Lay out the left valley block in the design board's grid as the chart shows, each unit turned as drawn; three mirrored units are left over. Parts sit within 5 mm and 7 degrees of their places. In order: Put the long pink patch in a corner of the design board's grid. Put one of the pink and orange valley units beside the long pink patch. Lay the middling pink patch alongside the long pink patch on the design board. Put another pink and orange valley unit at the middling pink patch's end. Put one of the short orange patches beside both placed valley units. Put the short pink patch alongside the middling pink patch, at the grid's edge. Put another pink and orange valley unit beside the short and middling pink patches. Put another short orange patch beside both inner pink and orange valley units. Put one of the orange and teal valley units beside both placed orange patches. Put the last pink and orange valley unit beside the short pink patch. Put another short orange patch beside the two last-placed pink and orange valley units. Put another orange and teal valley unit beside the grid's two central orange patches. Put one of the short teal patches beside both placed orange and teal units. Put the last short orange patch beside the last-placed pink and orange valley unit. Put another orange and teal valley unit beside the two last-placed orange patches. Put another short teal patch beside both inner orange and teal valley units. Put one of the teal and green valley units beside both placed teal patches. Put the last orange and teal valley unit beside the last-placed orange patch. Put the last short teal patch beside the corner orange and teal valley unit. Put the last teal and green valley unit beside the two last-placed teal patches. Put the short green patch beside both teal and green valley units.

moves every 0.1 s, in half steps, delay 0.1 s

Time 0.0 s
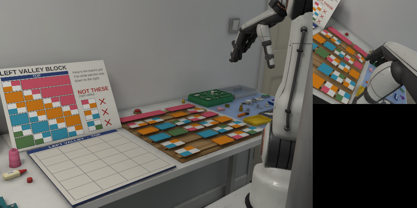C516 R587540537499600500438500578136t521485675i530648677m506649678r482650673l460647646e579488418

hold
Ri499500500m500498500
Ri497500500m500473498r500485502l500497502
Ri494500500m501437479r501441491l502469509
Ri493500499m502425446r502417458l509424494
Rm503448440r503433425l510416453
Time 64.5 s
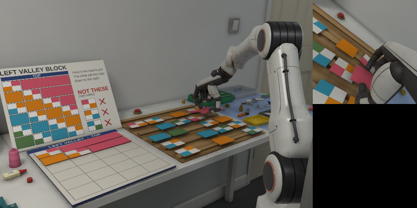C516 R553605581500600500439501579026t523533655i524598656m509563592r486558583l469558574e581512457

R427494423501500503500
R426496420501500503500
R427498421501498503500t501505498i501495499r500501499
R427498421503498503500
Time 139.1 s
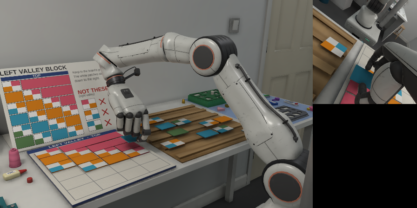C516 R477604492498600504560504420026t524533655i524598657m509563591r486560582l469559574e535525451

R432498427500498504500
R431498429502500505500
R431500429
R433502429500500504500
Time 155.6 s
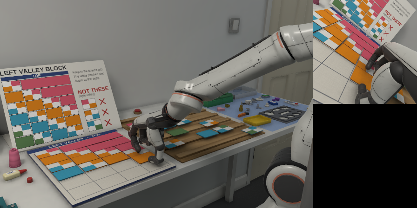C516 R492612479492599509438488577031t522530658i523602658m509563592r486560582l469558574e600504405

R509480504t501488506m500499507r500497505l501497504
R513472511499500497500t501493504i499502503m500500508r500497505l501496505
R524468526497500497500t497502500m500500508r500497505l501497504
R537472544495502496500t498508498m500499506r500498504l500500502
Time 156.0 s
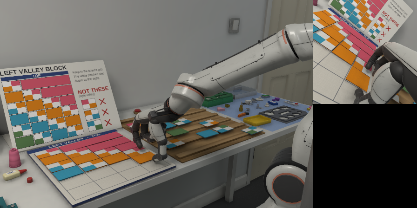C516 R495607481493599508438490577043t523520663i522605662m509563601r486556588l470554580e602505402

R549484557495502496500t499508498i500499500m500499504r500500503l501500502
R556496566493502495500t501505498r500500503l501500502
R559502570494502493500m500500501l501500502
R558506567494502493500r500501502l500501502
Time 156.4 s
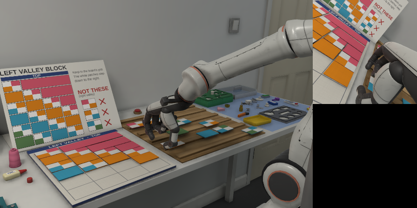C516 R506605495497600503438496579033t522528661i522605662m509562605r486556592l470554582e597504399

R554508559496502494500r500501502
R547508552496502494500l500501502
R530506533498502495500
R517504517500502496500
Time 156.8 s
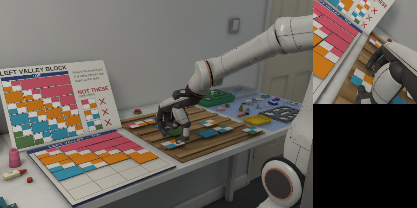C516 R515607505499600498439501579033t522528661i522605662m509562605r486557594l470555584e591503403

hold
R502500501501500498500
R500500500
hold
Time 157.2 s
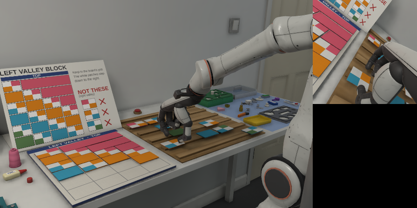C516 R516607506501600499440502580033t522528661i522605662m509562605r486557594l470555585e590503403

R502502501
R500512500
R500522500
R500522500
R501516498t501503496i501497495
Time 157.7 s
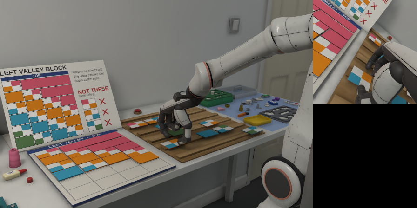C516 R516610506501600498440502580033t522528661i522605662m509562605r486557594l470555585e589502405

R500512500t501505494i501495494
R500510500
R500508500t500503498i500496499
R501506498i501495500
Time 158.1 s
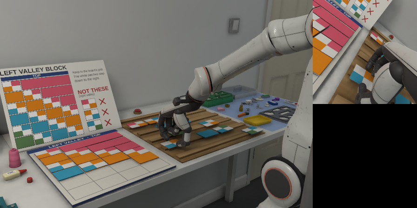C516 R516613506501600499440502580026t523533655i523600657m509562605r486557594l470555585e589502406

Rt500497503i500499500
Rt500500502i500498499m500500499r500501499l500500499
R503504499t500503501i500497498m500500495r500500496l501500496
hold
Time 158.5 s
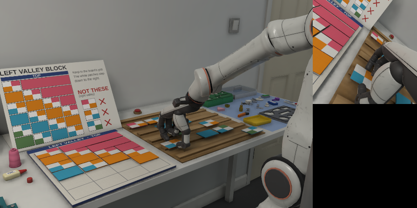C516 R516613506501600499440502580026t523532657i524598656m509562603r486557592l470555583e589502406

R502500501t500504498m500500495r500500496l501501496
R500494500m500500496r500500496l501501496
R500486500m500500496r499500496
R495474496m500500496r499501496l500501497
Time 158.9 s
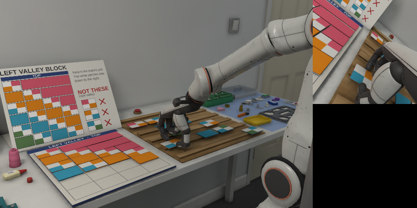C516 R516612506501600499440502580025t523533656i524598656m509562597r486557586l471556578e589502405

R486466491502500501500t501504498i501495500m500500496r500501497l500501497
R464466478503500503500
R442470461503498503500m500501497r500502498l500501498
R427482444505498504500
